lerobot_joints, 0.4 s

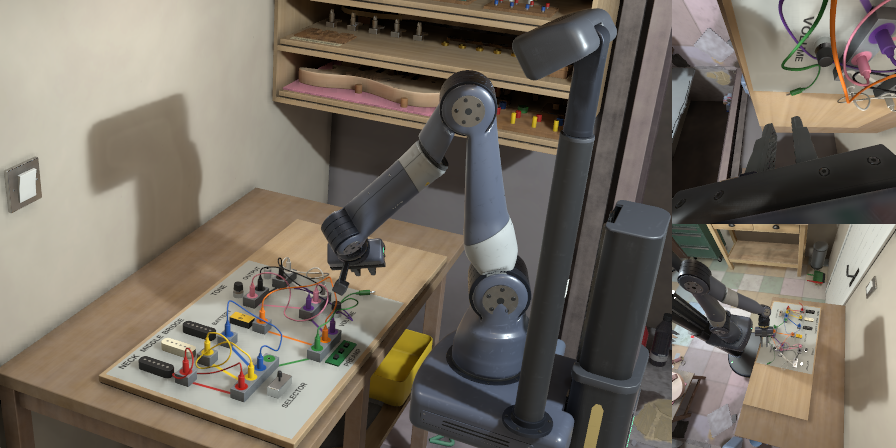R joints -19 20 118 131 -66 118, 358 -57 137, 7 -71 -70, 94 29 -20, 21. Torso joints 508. Base. Camera -272 1505 1035, 37 -82 -43, -90 -43 5
{"j1.pos": -19.4, "j2.pos": 20.3, "j3.pos": 117.9, "j4.pos": 130.9, "j5.pos": -65.7, "j6.pos": 118.5, "grip.pos": 19, "t1.pos": 508.1, "forward.pos": 0.0, "left.pos": 0.0, "turn_left.pos": 0.0}

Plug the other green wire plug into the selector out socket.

{"j1.pos": -15.6, "j2.pos": 26.1, "j3.pos": 119.2, "j4.pos": 127.0, "j5.pos": -60.3, "j6.pos": 139.4, "grip.pos": 19, "t1.pos": 508.1, "forward.pos": 0.0, "left.pos": 0.0, "turn_left.pos": 0.0}
